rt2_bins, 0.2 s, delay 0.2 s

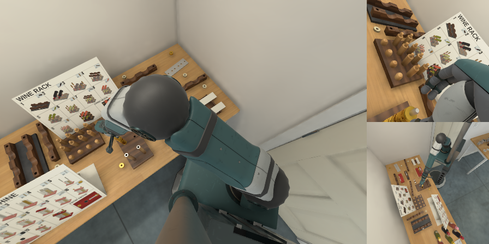R 103 576 196, 0 0 -100, 10 99 0, 44, tips 15 18 124, 24 76 125, 7 76 125. Base. Head 18 69. Camera -7 190 924, 34 11 -93, 31 -95 0

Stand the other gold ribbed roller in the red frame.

0 128 128 112 128 128 128 139 128 128 128 128 128 128 128 128 128 128 128 128 128 128
